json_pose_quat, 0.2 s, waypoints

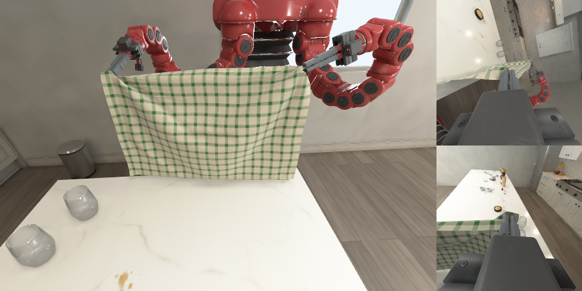R 482 -592 431, 93 -19 -31, -20 -98 0, 2. L 545 -27 441, 24 -92 -31, -17 -36 92, 2. Camera 1119 -306 582, -82 3 -57, 5 100 -2
{"right": {"position": [0.482, -0.592, 0.431], "rotation": [0.058, 0.806, -0.084, 0.583], "gripper": 0.002}, "left": {"position": [0.545, -0.027, 0.441], "rotation": [0.567, 0.810, 0.001, 0.148], "gripper": 0.002}}

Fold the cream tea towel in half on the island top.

{"right": {"rotation": [0.059, 0.806, -0.085, 0.583], "gripper": 0.000}, "left": {"position": [0.544, -0.026, 0.442], "rotation": [0.567, 0.810, 0.000, 0.148], "gripper": 0.000}}
